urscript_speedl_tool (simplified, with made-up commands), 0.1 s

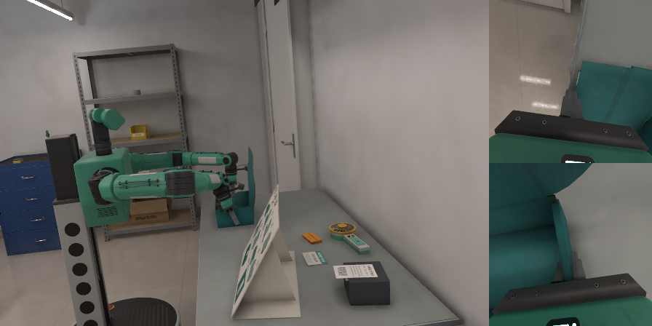R -93 625 1699, 33 94 2, 7 -1 -100, 9. L -120 633 2152, -1 100 0, 8 0 -100, 0. Base. Camera 647, -2 21 98, 100 9 0

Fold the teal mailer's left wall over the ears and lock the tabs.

right: speedl(in_tool([0.000, 0.000, 0.000, 0.00, 0.00, 0.00]), a=5)
right: rq_move(236)
left: speedl(in_tool([0.003, 0.006, -0.045, 0.00, 0.00, 0.00]), a=5)
left: rq_move(255)
set_base([0.000, 0.000, 0.00])
